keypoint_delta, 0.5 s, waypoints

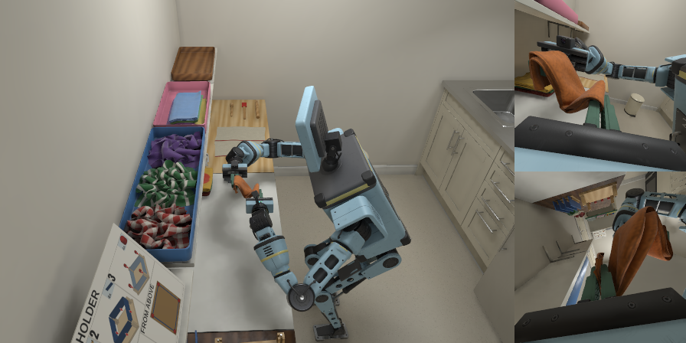R -80 1054 1239, 4 -1 -100, 100 -1 4, 5. L 23 1083 1222, -4 14 99, 100 -1 4, 5. Base. Camera 1348, 1 62 78, 100 -2 0

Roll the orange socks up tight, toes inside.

R496543494497502500506501501 L504504506504462502495462502 B500500500
